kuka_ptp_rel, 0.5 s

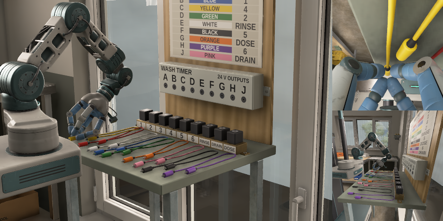R joints -72 71 40 105 -8 84 142, 303 178 33, -76 -1 -66, -44 -73 52, 8, tips 0 -18 155, 18 0 155, 0 9 152, -10 0 153. Torso joints 577. Base. Camera -643 -1367 523, 64 73 -23, 75 -66 -2

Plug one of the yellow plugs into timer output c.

PTP_REL {A1 2.55, A2 -1.37, A3 -18.03, A4 6.53, A5 8.59, A6 -2.48, A7 -34.54}
GRIP(0.0)
SET_thumb({thumb_x 0.0, thumb_y -7.8, thumb_z 4.0})
SET_index({index_x 10.5, index_y 0.0, index_z 6.6})
SET_middle({middle_x 0.0, middle_y 10.9, middle_z 6.9})
SET_ring({ring_x -10.2, ring_y 0.0, ring_z 7.0})
